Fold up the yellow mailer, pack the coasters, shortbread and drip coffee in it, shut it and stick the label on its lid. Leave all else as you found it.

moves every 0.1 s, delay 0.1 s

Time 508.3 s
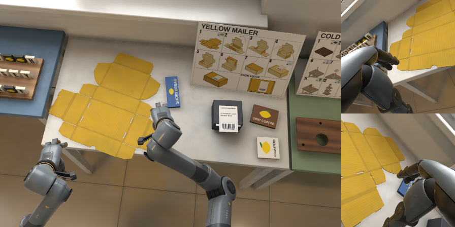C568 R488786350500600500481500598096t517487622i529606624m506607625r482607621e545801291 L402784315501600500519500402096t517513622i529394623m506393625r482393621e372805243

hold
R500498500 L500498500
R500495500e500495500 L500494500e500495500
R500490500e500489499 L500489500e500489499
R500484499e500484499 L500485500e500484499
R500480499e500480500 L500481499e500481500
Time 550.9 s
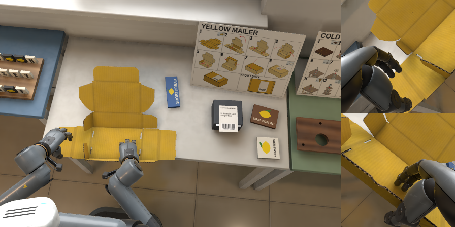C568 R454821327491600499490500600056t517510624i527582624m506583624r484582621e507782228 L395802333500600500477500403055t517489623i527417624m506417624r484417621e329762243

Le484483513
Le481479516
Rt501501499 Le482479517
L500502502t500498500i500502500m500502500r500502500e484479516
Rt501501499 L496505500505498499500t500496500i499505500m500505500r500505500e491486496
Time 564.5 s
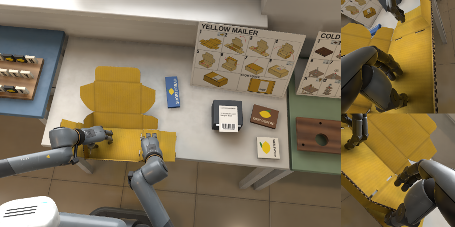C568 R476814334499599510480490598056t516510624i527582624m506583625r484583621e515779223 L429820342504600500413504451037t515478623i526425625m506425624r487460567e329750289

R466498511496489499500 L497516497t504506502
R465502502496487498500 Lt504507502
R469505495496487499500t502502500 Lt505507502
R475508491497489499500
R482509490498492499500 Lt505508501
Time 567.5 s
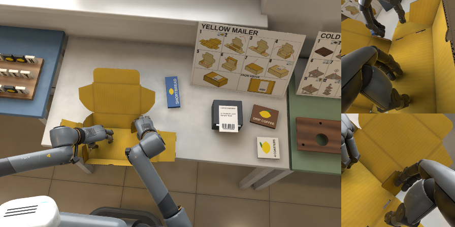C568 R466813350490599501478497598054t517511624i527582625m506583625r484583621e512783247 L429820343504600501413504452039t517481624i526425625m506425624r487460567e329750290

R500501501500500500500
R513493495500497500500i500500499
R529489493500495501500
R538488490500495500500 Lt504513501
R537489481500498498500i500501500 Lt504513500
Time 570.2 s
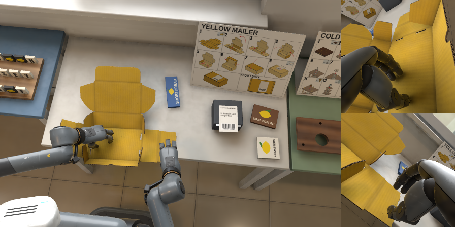C568 R495810326499594535494465593035t517524623i526574624m506576624r485578621e509769199 L429820343504600500413504452039t517481624i526425625m506425624r487460567e329750290

R509515490516506501500m500501500
R509519492514506500500
R506527495509504500500
R502531499 Lt504512501
R501521509
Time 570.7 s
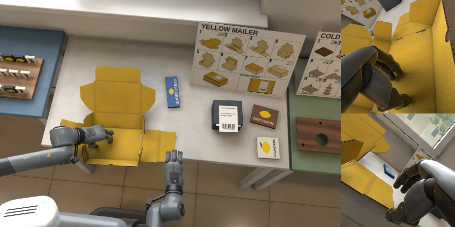C568 R500819322503581559504441581044t517516624i526577625m506578625r485578621e483767193 L429820343504600501413504452039t517481624i526425625m506425624r487460567e329750290

R501507517
R500501520
R500498519 Lt504512500
R501488514500501500500
R500477509500502500500
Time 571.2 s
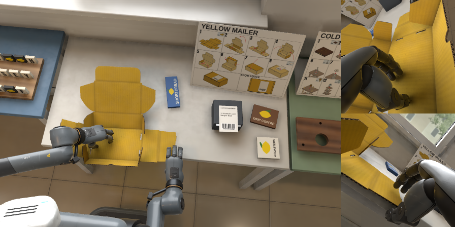C568 R500824329503581559504441581044t517516624i526577625m506578625r485578621e483772200 L429820343504600500413504452039t517481624i526425625m506425624r487460567e329750290

R497469507499503501500
R494466507498504503500
R490466506495504505500t499501500 Lt505511502
R486467506493504507500e510502501
R482469506492503509500t499502500e520505505
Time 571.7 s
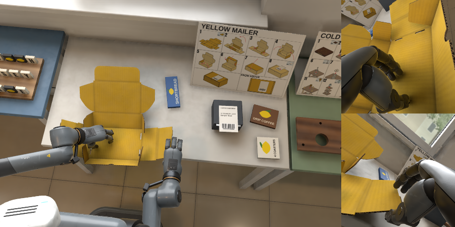C568 R498808333503583555512445582047t517514624i526577625m506578625r485578621e483772200 L429820343504600501413504452040t517481622i526425625m506425624r487460567e329750290

R478472506490503510500t500503500e526509511
R473477506489502511500e528512518 Lt504510502
R470481506489501510500t502504500e526513524
R467486506489499507500t502504499e525513529
R467491505490498503500e521512531 Lt503509501
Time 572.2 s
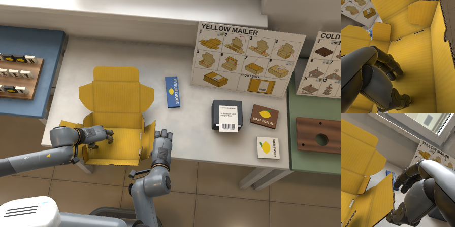C568 R485794334489591540524464590046t515515624i526577625m506578625r485578621e495777207 L429820343504600500413503452040t518482624i526425625m506425624r487460567e329750290

R471495504494499501500e508509523
R479498503t502501500
R501502501501500500500t502500500 Lt502508501
R523505499504500499500
R536510497508501496500t501499501
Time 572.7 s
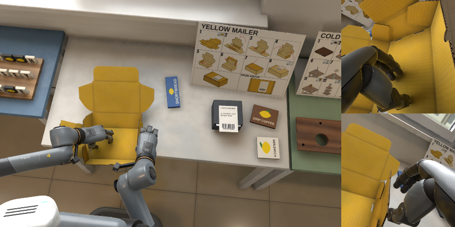C568 R475791335487593533524471593043t518518623i526577625m506578625r485578621e502779213 L429820343504600500413503452040t518481624i526425625m506425624r487460567e329750290

R539513493510501494500
R531511480507500495500t500498501
R521507471503500497500t499499500
R510503480 Lt502508500
R503501494
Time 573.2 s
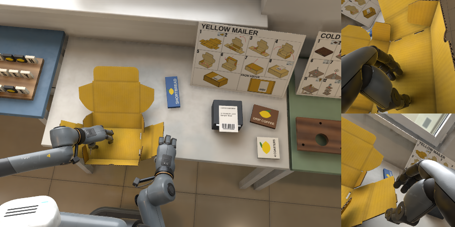C568 R492796325493590544522459588045t518516624i526577625m506578625r485578621e504767195 L429820343504600500413503452040t517481624i526425625m506425624r487460567e329750290

hold
Lt502508501
hold
hold
Rt500499500i500502500
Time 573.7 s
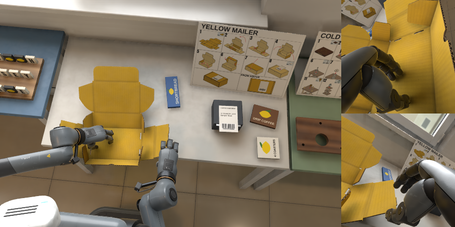C568 R492796325493590544522459588045t517516624i526577625m506578625r485578621e504767195 L429820343504600500413503451040t517482623i526425625m506425624r487460567e329750290

Rt500493501i501509501m500504500r500495498 Lt502507502
Rt500483501i501516501m500514501r502480487
Rt500475499i502523499m500523501r503464466
Rt500478497i502520497m500524499r502470456 Lt501507502
Ri501513497r501484460
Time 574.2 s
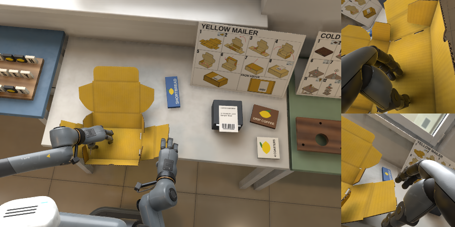C568 R492796325493590544522459588084t517496624i528597626m506595626r487548599e504767195 L429820343504600500413503451040t517481623i526425625m506425624r487460567e329750290

hold
Rm500503500 Lt502507501
R500501502500500500500t500499500r500500497
hold
hold
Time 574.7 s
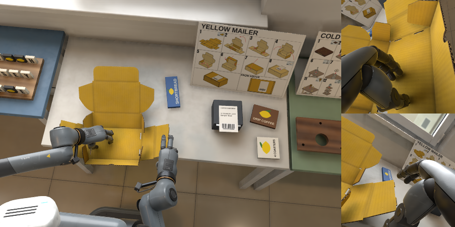C568 R492796325493590544522458588096t517487622i529606623m506607625r487540567e504767195 L429820342504600500413503451039t517481624i526425625m506425624r487460567e329750290

R497500505498493498500t500501500i500497501m500499500
R494498509497486496500t500506502i499489502m500493500
R495498510496484496500t500511502i498484502m500488500
R495498510496484496500t500514501i499487500m500489499
R493497511496483496500t500513501i499490500m500489500
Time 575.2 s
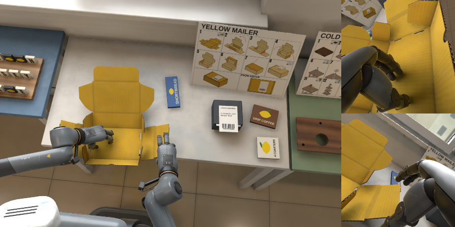C568 R490795328490592538503462592085t517495624i528593625m506599625r487540567e519767201 L429820342504600500413503451040t517481624i526425625m506425624r487460567e329750290

R493498510496483496500t500510500i499490500m500488500
R493498510496483496500t500511500i499488500m500488500
R493497510496483497500t500511500i499490500m500488500
R493497510496484497500t500510500i500496500m500489500
R493498510496484496500t500508500i500497500m500495500e534471538
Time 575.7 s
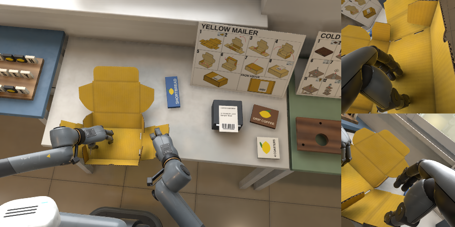C568 R487794332486595528470469590050t517512624i526577625m506581625r487540567e544757218 L429820342504600500413503451040t517481624i526425625m506425624r487460567e329750290

R493498510496483496500t500502500m500496500
R494498510496483496500t500503500m500498500
R494498511496484496500t500505499i500495499m500495499r500500499
R493499512496484496500t500501500i500499500m500499500r500500499 Lt502507500
R493500512496483496500r500500499
